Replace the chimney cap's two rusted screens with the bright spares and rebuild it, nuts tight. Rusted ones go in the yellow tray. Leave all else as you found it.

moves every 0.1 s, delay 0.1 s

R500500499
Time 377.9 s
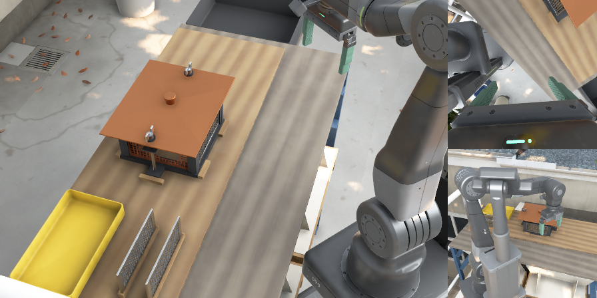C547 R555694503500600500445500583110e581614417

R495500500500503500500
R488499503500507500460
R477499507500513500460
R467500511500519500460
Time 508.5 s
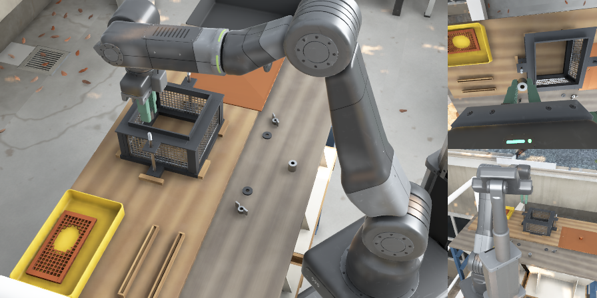C547 R459709474501600500533500594019e537625430

hold
hold
hold
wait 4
R501508500
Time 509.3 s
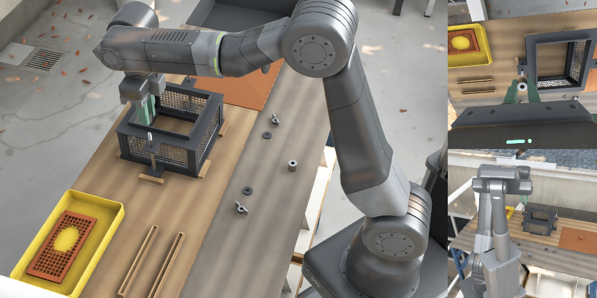C547 R459711474500600500533500594019e536625430

R501516500
R501520500
R501520499
R501516499
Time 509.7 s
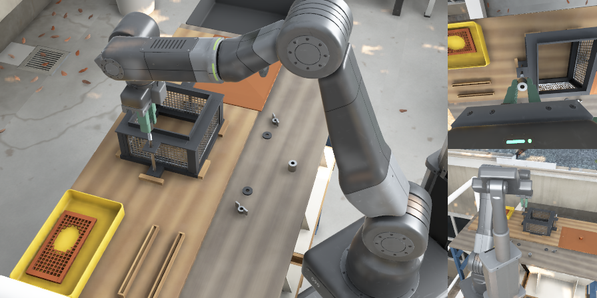C547 R459718474500600500533500594019e535626430

R501510499
R501504500
hold
hold
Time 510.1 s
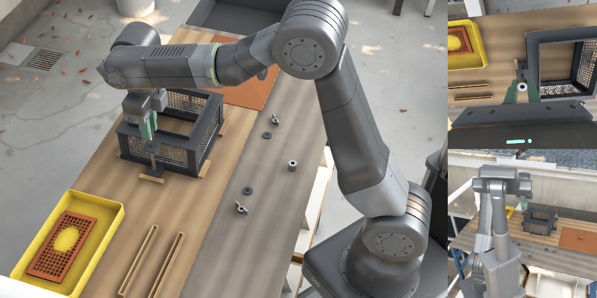C547 R459722474500600500533500594019e533627431

R501499499
R501500499
R501507499
R501514499
R501517500
R501515500
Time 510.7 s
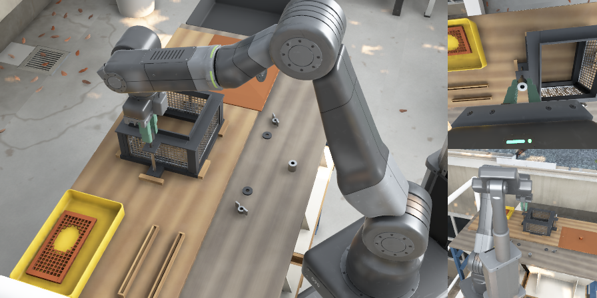C547 R459725474500600500533500594019e532628431

R501511499
R501508499500500500517
hold
hold
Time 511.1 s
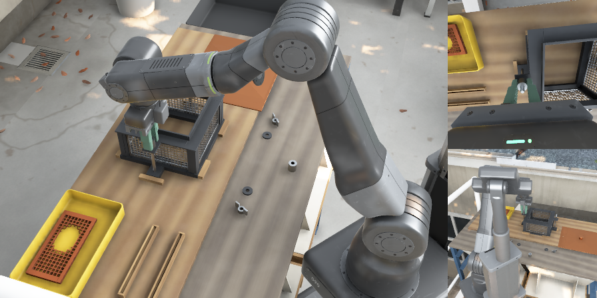C547 R459731474500600500533500594019e530629432

hold
hold
hold
R501490499
R501480499
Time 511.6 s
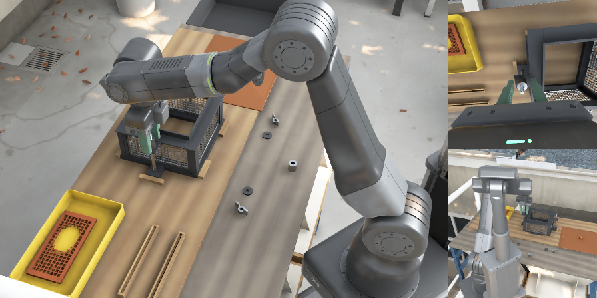C547 R459731474500600500533500594036e530629432

R502473500
R505472500
R518477501
R533485501
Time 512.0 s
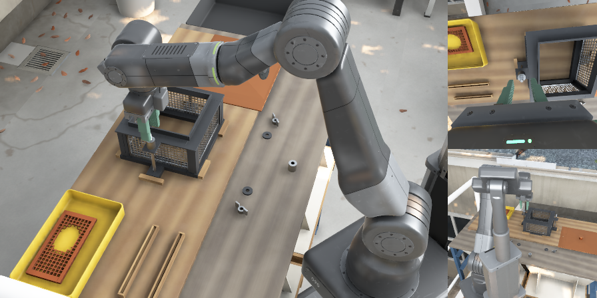C547 R460720474500600500533500594036e534627431

R546492502
R552497503
R555501503
R556503503
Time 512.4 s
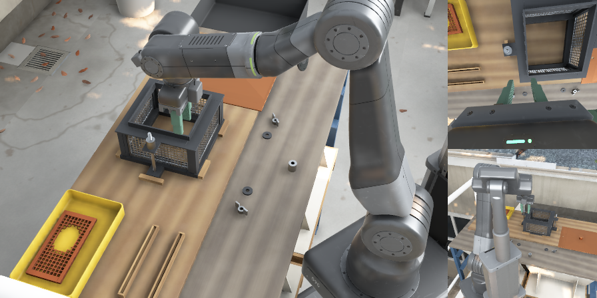C547 R480717475500600500533500594036e548621428

R555504503
R554506503
R554509503
R554511503
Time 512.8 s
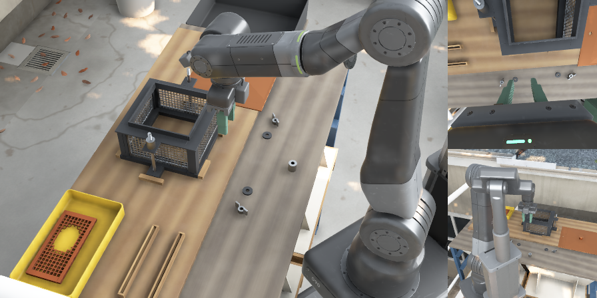C547 R504720477500600500533500594036e563616424

R552515502
R551519502
R547525502
R543531502
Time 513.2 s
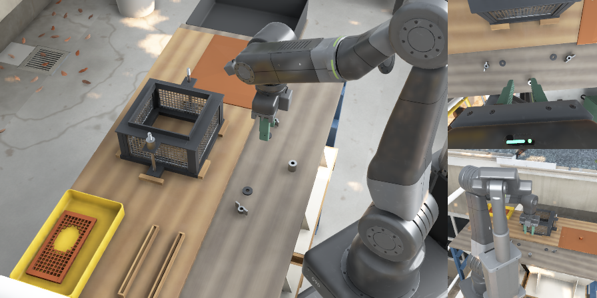C547 R526727478500600500533500594036e574615421

R534537502
R524539501
R513533500
R506524499
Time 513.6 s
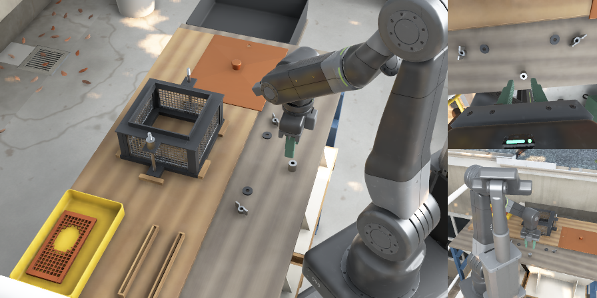C547 R539743479500600500533500594036e571615425

R502516499
R501511499
R500505499
hold
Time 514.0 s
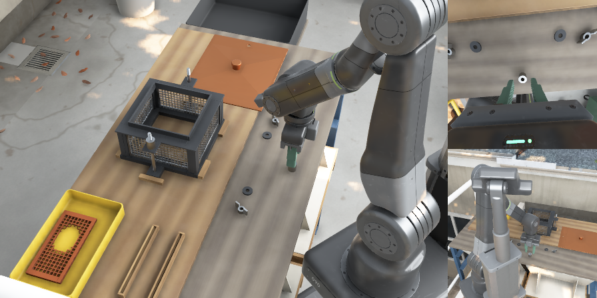C547 R540750479500600500533500594036e566616430

hold
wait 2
R501506500
R501512500
R500515500
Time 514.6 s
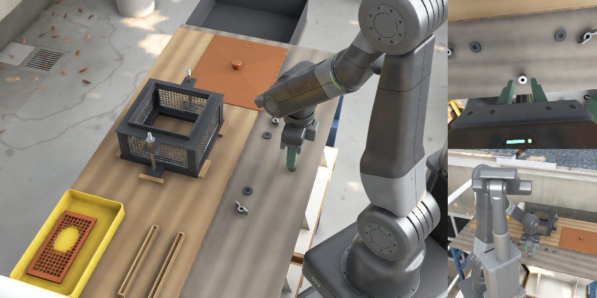C547 R540751479500600500533500594036e565617431

R500515499
R501511499
R501507499
R500503499
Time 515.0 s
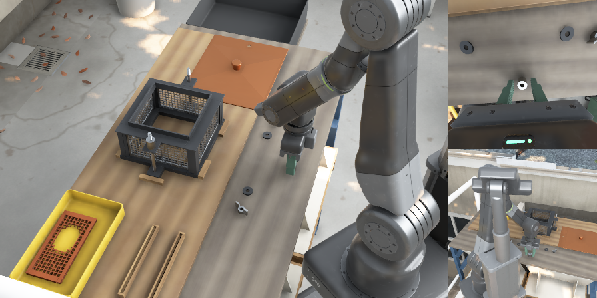C547 R540757479500600500533500594036e560619436

hold
hold
R500500499500500500464
hold
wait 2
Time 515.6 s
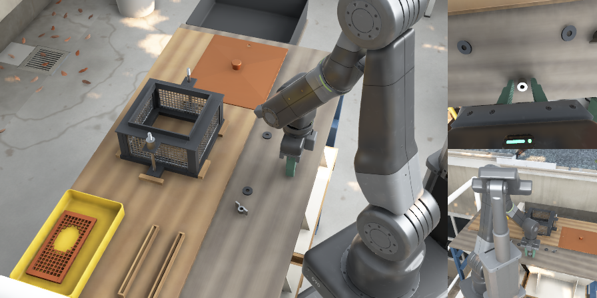C547 R540758479500600500533500594036e559619437

hold
hold
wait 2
R501490499
R500479500
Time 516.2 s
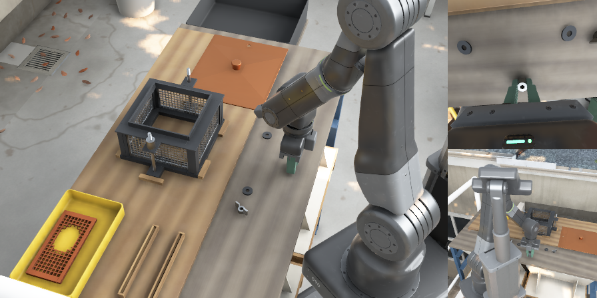C547 R540758479500600500533500594018e559619437

R498467501
R496458503
R491452506
R487451510
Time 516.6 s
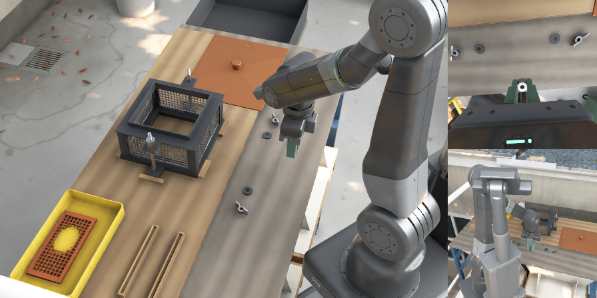C547 R539742480500600500533500594018e569616428

R481453515
R476457518
R471462522
R468467525
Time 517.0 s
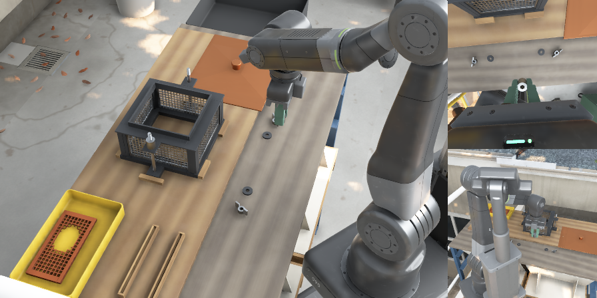C547 R530723487500600500533500594018e574615422

R465473528
R463477530
R461482531
R460486531
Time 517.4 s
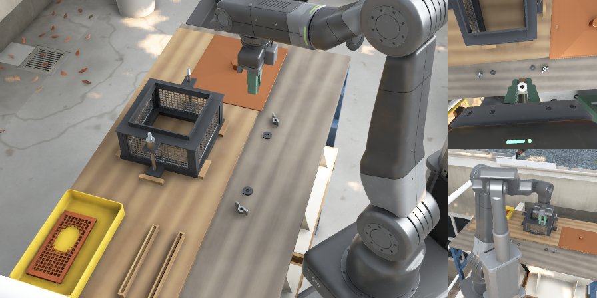C547 R515711500501600500533500594018e566616430

R460490532
R460492532
R459494532
R459497531
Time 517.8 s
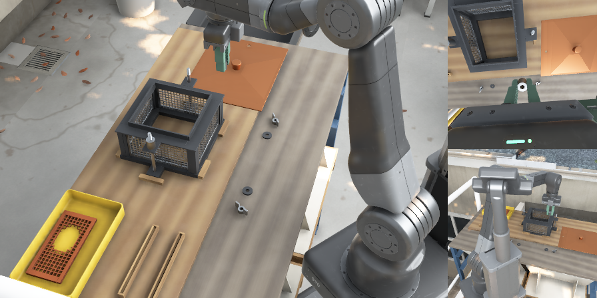C547 R497707515501600500533500594018e552622442

R463500529
R468502526
R476504520
R483507513
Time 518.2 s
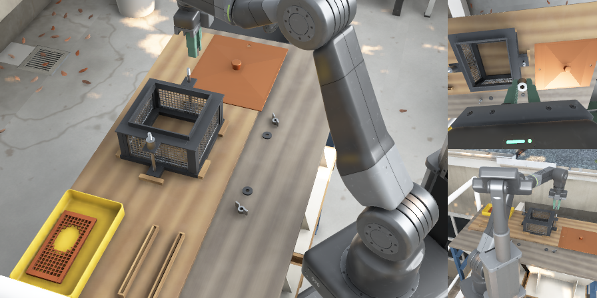C547 R481708527501600500533500594018e538632454

R492508506
R498508501
R500504499
hold
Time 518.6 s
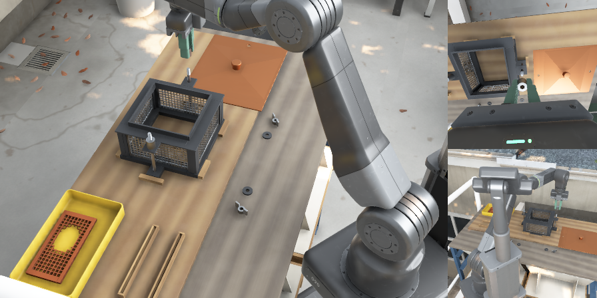C547 R478711530500600500533500594018e534636457

hold
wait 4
R501507499
R502516499
R501520499
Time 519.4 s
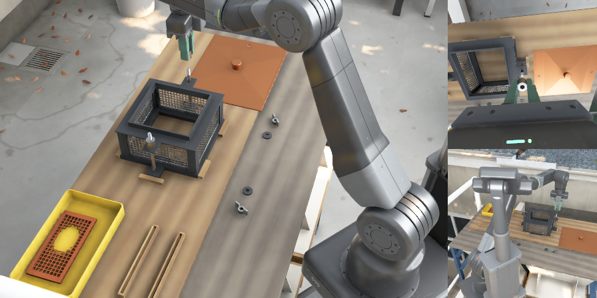C547 R478713530500600500533500594018e534636458

R501520499
R501516499
R501510499
R501504499
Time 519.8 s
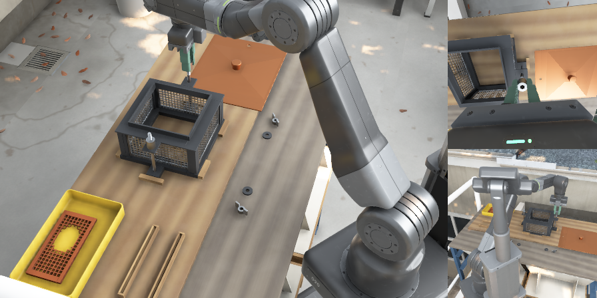C547 R478721530500600500533500594018e533637459

hold
hold
R500507499
R500515499
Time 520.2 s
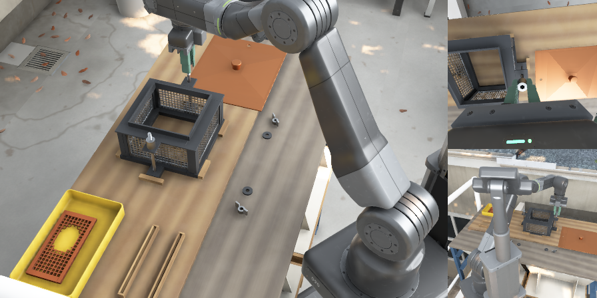C547 R478722530500600500533500594018e532637459

R501517499
R501515499
R501512499
R501508499500500500518
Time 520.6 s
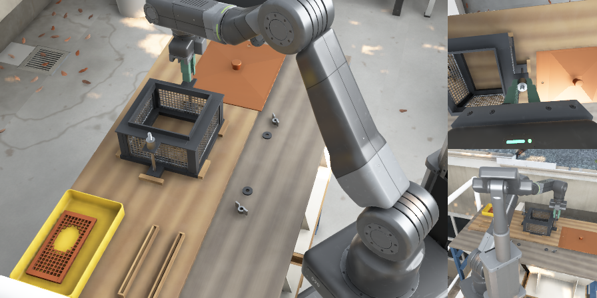C547 R478730530500600500533500594018e531638460

R501503499
hold
hold
hold
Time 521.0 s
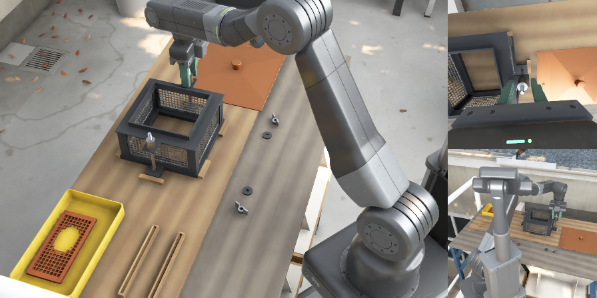C547 R478731529500600500533500594036e531639460

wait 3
R500491499
R500482499
R501475499
R502473501500500500510
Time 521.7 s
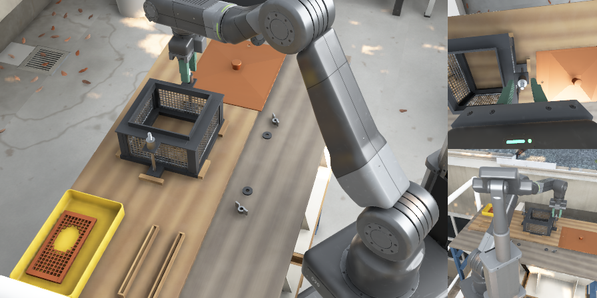C547 R478726529500600500533500594036e531638460

R508476510
R516484519
R524492529
R529497536
